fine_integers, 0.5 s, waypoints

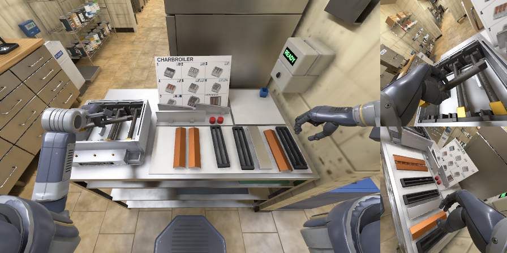R 395 -402 237, 0 0 -100, 77 64 0, 26, tips 15 27 125, 24 68 126, 6 67 126, -10 40 66, -21 39 60. L 511 384 161, 17 9 -98, -94 -28 -18, 17, tips 15 -31 124, 24 -63 125, 7 -63 125, -10 -43 56, -22 -42 51. Base. Head 0 52. Camera 108 0 647, 61 0 -79, 0 -100 0
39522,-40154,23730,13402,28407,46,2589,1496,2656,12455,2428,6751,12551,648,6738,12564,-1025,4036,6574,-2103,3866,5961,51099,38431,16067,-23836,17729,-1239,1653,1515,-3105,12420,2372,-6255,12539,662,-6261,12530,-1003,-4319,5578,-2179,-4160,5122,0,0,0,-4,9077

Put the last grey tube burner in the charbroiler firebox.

39484,-40182,23725,13403,28407,45,2640,1486,2575,12382,2433,6677,12547,645,6734,12567,-1037,4045,6544,-2060,3858,5971,52616,44142,16046,-27972,9330,14,168,1715,-5111,11731,2187,-5326,12251,601,-5323,12158,-1015,-4349,5554,-2125,-4116,5163,2,-7,0,-9,9071
